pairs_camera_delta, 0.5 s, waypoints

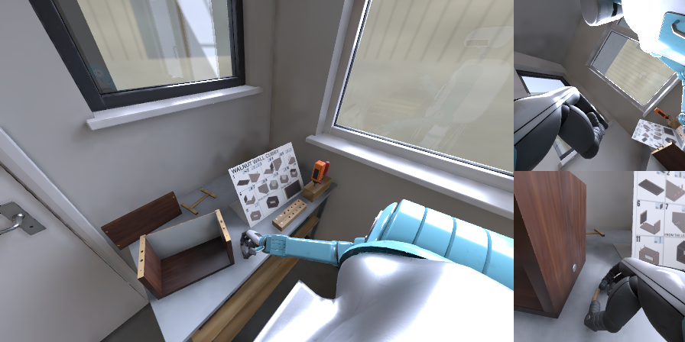R -65 339 740, -56 74 37, -25 -58 78, 15, tips 17 25 107, 18 65 108, 6 44 68. L -339 223 202, 39 -4 92, -36 91 20, 0, tips 21 -44 80, 17 -48 124, 6 -44 74. Base. Head -44 37. Camera 1492, 0 -80 -59

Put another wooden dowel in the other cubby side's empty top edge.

R: position x=+14 y=-10 z=+14 rotation rx=+0.0 ry=+6.0 rz=+4.3 grip=-4 thumb thumb_x=+0 thumb_y=+2 thumb_z=-1 index index_x=+0 index_y=-3 index_z=-2 middle middle_x=+0 middle_y=+0 middle_z=+0 | L: position x=+0 y=+1 z=+0 thumb thumb_x=+0 thumb_y=-1 thumb_z=+1 index index_x=+0 index_y=+0 index_z=+0 middle middle_x=+0 middle_y=+0 middle_z=+0 | base forward=+0 left=+0 turn_left=+0.0 | head pan=+0.2 tilt=+0.1
